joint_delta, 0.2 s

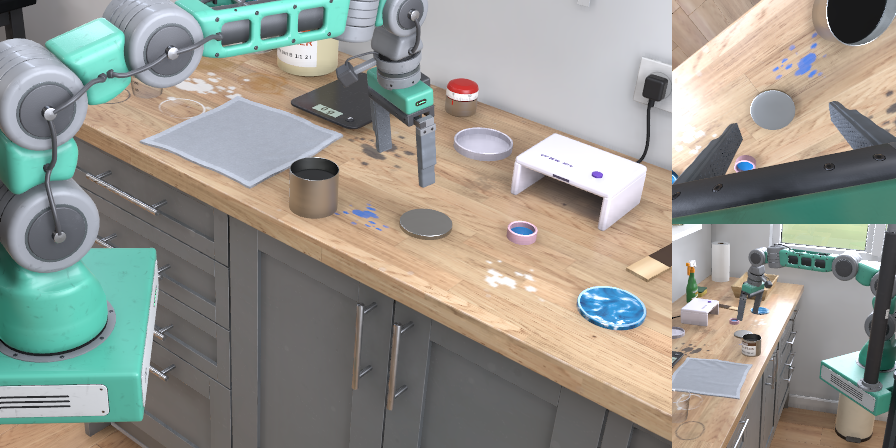R joints -30 2 60 37 -1 71 6, 559 295 1027, 15 9 -98, -43 90 2, 110. Torso joints 523. Camera 312 -1114 1775, 9 85 -52, 100 -8 4

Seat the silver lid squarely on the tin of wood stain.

R509557495474512455459500 T499
